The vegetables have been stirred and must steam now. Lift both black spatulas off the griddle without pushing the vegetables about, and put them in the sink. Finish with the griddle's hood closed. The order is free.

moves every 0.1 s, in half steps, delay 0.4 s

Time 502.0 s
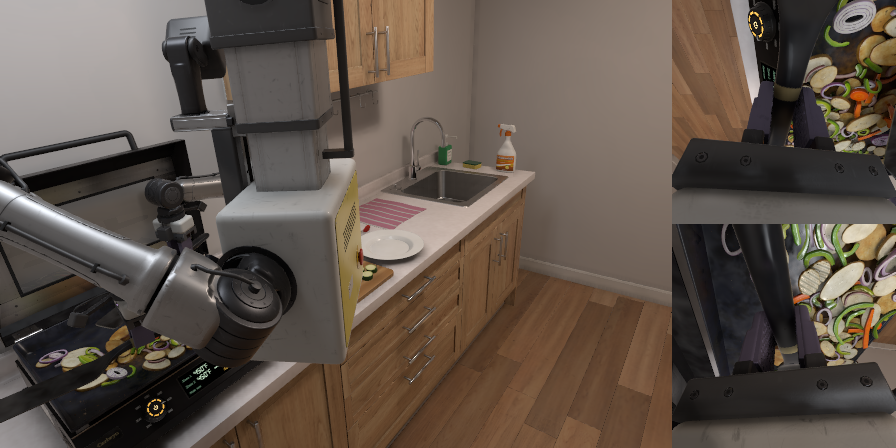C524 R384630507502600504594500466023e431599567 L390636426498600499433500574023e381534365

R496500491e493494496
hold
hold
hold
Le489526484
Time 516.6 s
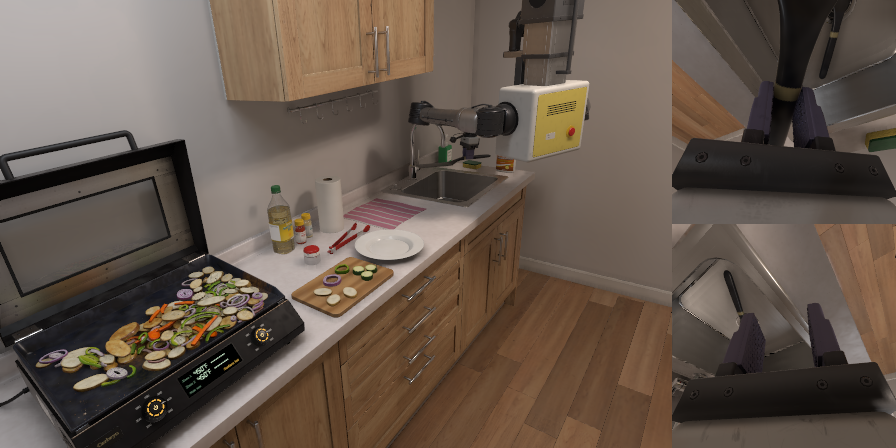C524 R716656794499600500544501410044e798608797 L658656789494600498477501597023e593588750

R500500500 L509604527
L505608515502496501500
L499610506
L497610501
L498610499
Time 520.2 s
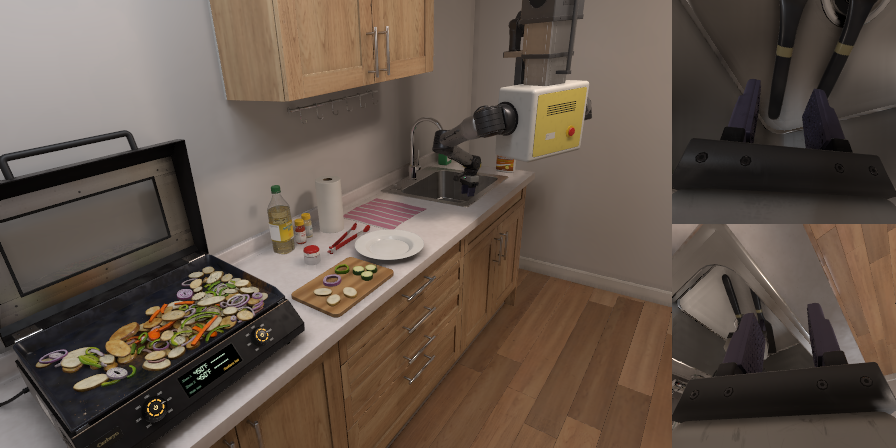C524 R717656794500600500544500410044e798607797 L664704803491600497467500594044e616619754

L468400480512498503500
L448412470517498506500
L433424464522498506500
L421436456525498508500
L415448455530496509500
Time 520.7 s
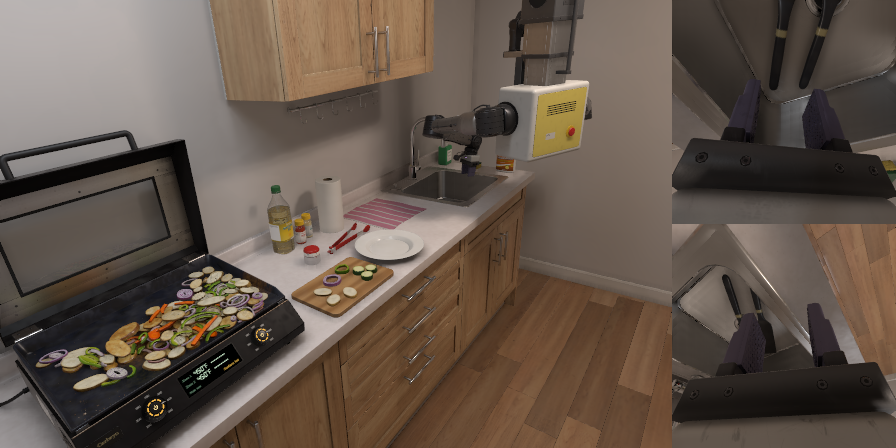C524 R717656794500600500544500410044e798607797 L661676801491600502466495594044e604600754

L412454453530496509500
L411456450530496509500e418462427
Re500500500 L409458449531496510500e423464420
L411460450531496510500e424474414
L413458454531496510500e431476411
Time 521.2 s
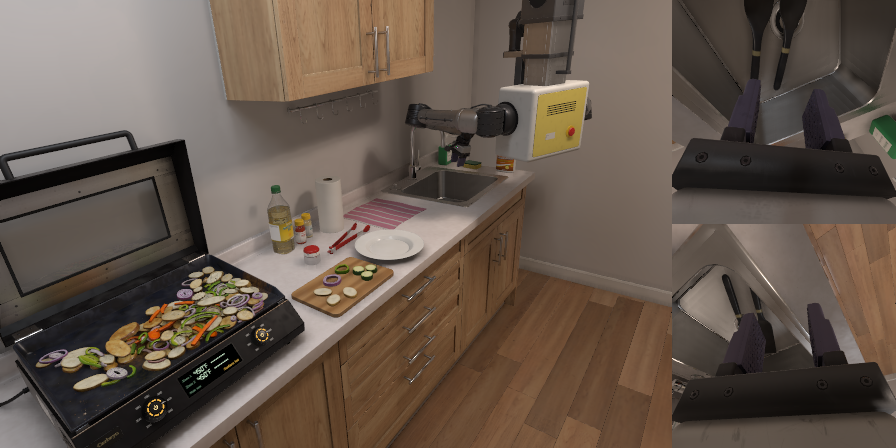C524 R717656794500600500544500410044e798607797 L641659790484595525465470589044e582586741

L417464456528496508500
L435470465522498506500
L456480476516498505500
L480490490
hold
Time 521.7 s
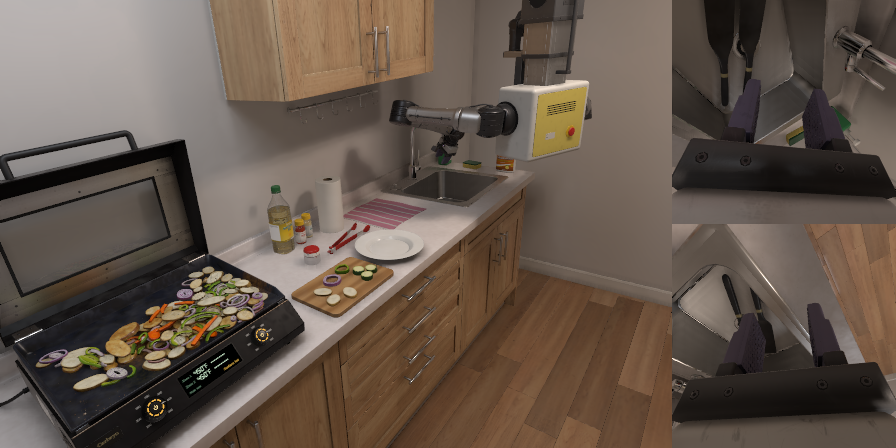C524 R717656794500600500544500410044e798607797 L618649778476583550465445576044e563579719

L499500502
hold
hold
B498503501
B496507502
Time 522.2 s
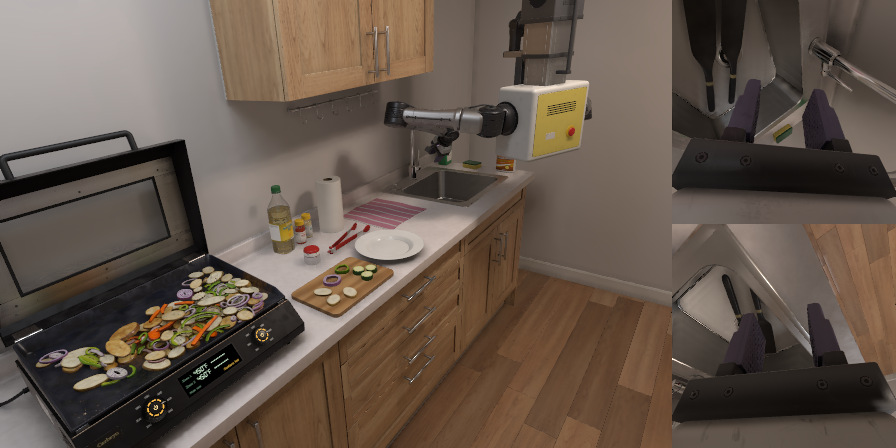C524 R717656794500600500544500410044e798607797 L612646775473579555466439571044e558579711

B494513504
B492518506
B490524509
B488529510
B486535512
B484539513
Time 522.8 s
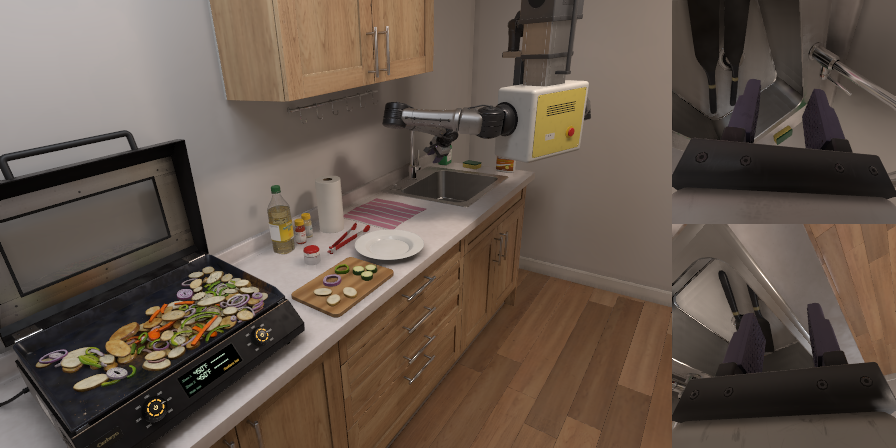C524 R712656791500600500545500411044e794607794 L608646770473579555465439571044e555579706

B482544514
B481549516
B480553517
B480557519
B479561520
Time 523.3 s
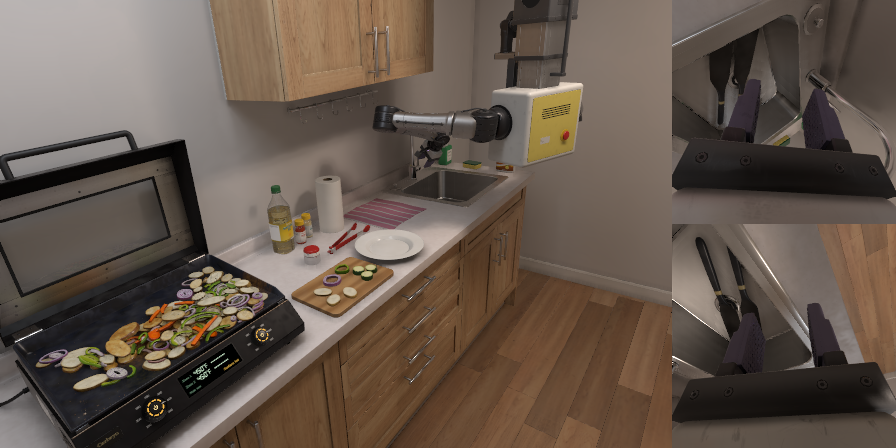C524 R697656778500600500548500413044e781607786 L594646754471579554462439569044e545579690

B479564521
B479567521
B479570522
B479572523
B480574524
